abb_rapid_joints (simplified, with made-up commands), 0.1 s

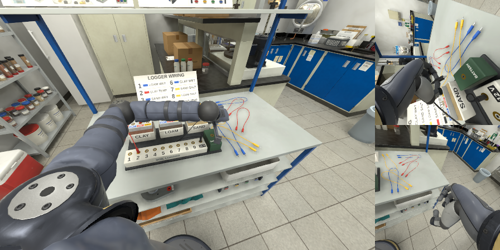R joints 53 64 -18 114 80 -90 43, 499 -300 300, 0 35 -94, 100 0 0, 15, tips 17 26 106, 17 68 108, 6 44 74, -9 40 66, -22 39 60. L joints 76 44 -79 112 34 -75 17, 603 176 158, 41 48 -78, -75 66 1, 0, tips 17 -36 105, 19 -56 108, 6 -45 63, -10 -42 56, -22 -42 51. Torso joints 712. Base. Head 31 42. Camera 122 43 570, 64 38 -67, 52 -86 0
T_ROB_R: MoveAbsJ [53.4,64.0,-18.4,114.0,80.1,-90.0,43.1], v10, fine, tool0;
T_ROB_R: g_MoveTo 14.8;
T_ROB_R: Set_thumb [17.5,26.1,106.5];
T_ROB_R: Set_index [17.2,68.1,107.6];
T_ROB_R: Set_middle [6.4,43.6,74.4];
T_ROB_R: Set_ring [-9.5,39.8,65.7];
T_ROB_R: Set_little [-21.5,39.2,59.8];
T_ROB_L: MoveAbsJ [76.0,43.7,-78.6,112.5,33.8,-75.3,17.1], v10, fine, tool0;
T_ROB_L: g_MoveTo 0.0;
T_ROB_L: Set_thumb [17.2,-36.2,105.2];
T_ROB_L: Set_index [19.0,-55.9,107.7];
T_ROB_L: Set_middle [6.3,-44.7,62.8];
T_ROB_L: Set_ring [-10.1,-42.3,56.0];
T_ROB_L: Set_little [-22.0,-41.5,50.7];
Set_torso [711.6];
Set_base [0.0,0.0,0.0];
Set_head [31.1,42.1];

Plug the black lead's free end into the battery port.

T_ROB_R: MoveAbsJ [53.2,64.0,-18.4,114.0,80.1,-89.9,43.1], v10, fine, tool0;
T_ROB_R: g_MoveTo 15.2;
T_ROB_R: Set_thumb [17.4,26.2,106.5];
T_ROB_R: Set_index [17.5,67.7,107.5];
T_ROB_R: Set_middle [6.7,43.7,74.2];
T_ROB_R: Set_ring [-9.5,40.5,65.4];
T_ROB_R: Set_little [-21.4,39.3,59.9];
T_ROB_L: MoveAbsJ [75.6,43.5,-82.1,114.9,25.1,-76.1,16.5], v150, fine, tool0;
T_ROB_L: Set_thumb [19.8,-52.5,96.3];
T_ROB_L: Set_index [22.0,-39.2,96.6];
T_ROB_L: Set_middle [6.3,-44.7,63.2];
T_ROB_L: Set_ring [-10.2,-42.5,55.9];
T_ROB_L: Set_little [-21.6,-41.6,51.0];
